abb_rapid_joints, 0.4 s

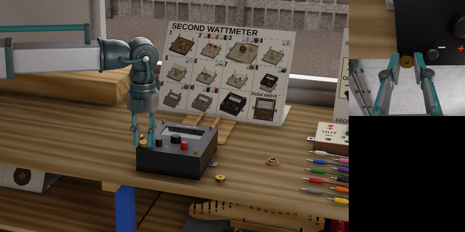R joints -28 88 179 179 0 -88 -60, 775 381 85, 0 0 -100, 100 -3 0, 22. Torso joints 607. Base. Camera 1167 -916 702, -22 90 -38, 97 24 1
MoveAbsJ [-27.7,88.3,179.4,179.4,0.1,-88.2,-60.3], vmax, fine, tool0;
g_MoveTo 22.1;
Set_torso [607.1];
Set_base [0.0,0.0,0.0];

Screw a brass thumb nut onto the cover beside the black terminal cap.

MoveAbsJ [-27.7,88.4,179.2,179.2,0.0,-88.2,4.6], vmax, fine, tool0;
g_MoveTo 13.4;
